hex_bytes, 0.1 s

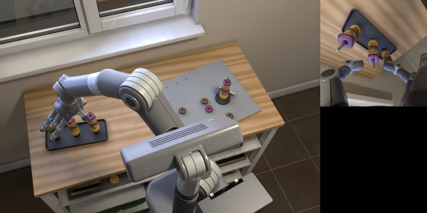R -403 1240 744, -22 97 13, -65 -5 -76, 48, tips 0 -37 158, 30 124 158, 0 35 160, -30 120 161. Base. Camera 2266, 0 84 54, 100 0 0

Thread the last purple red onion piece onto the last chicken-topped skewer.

89C75D733800800800AE28008008008008008008008008008007FC80E800800800
